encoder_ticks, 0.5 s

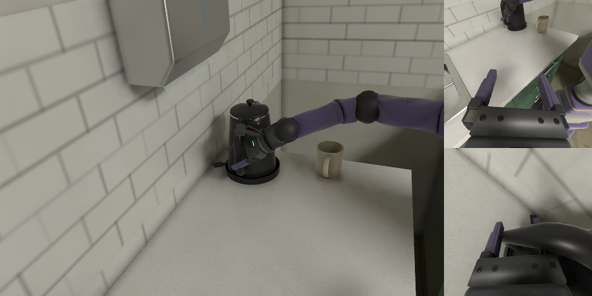R joints 84 72 -89 65 46 -35 -165, 475 -525 119, 68 -49 -54, -16 -82 55, 49. L joints 26 53 -5 113 126 -73 113, 322 113 204, 6 -97 -22, -97 -1 -23, 68. Torso joints 401. Camera 780 282 649, -28 -82 -50, -93 36 -8
2998,2864,1033,2784,2573,1648,168,49,2341,2647,1986,3332,3485,1218,3336,68,401

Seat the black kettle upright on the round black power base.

3010,2862,1032,2795,2561,1617,154,44,2336,2649,1992,3332,3488,1216,3332,68,401
